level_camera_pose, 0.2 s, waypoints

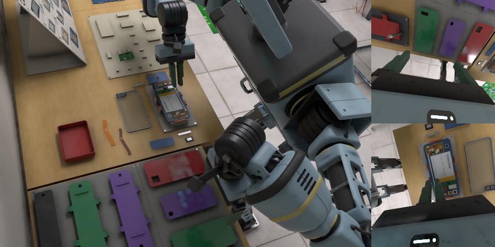R 49 798 784, 14 91 -40, -94 -1 -35, 10. L 144 715 360, 0 100 0, -36 0 93, 110. Base. Camera 867, 7 79 61, 100 -9 0
R512700446514591460406499465010 L536679340500600500464500593110 B500500500

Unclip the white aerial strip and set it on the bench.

R512700446514591461406499465010
